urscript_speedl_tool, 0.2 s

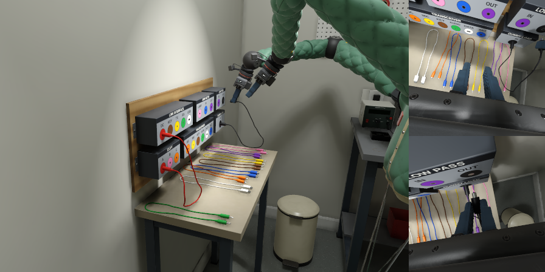R 152 277 1475, -35 93 14, 36 0 93, 14. L 195 211 1262, -55 81 21, 36 0 93, 25. Base. Camera 1321, 0 30 95, 100 -1 0

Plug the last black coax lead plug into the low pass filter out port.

speedl(in_tool([-0.001, 0.006, 0.003, 0.00, 0.00, 0.00]), a=5) # right
rq_move(255) # right
speedl(in_tool([0.001, 0.004, 0.003, 0.00, 0.00, 0.00]), a=5) # left
rq_move(198) # left
set_base([0.000, 0.000, 0.00])
